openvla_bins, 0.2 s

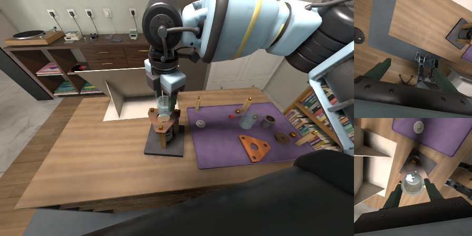R -39 -55 386, -7 57 82, 65 65 -40, 58. L -343 43 121, 0 65 76, 97 -20 17, 110. Base. Camera 504, 0 -65 -76

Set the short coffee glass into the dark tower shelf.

123 136 136 128 128 128 111 128 128 128 128 128 128 255 128 128 128
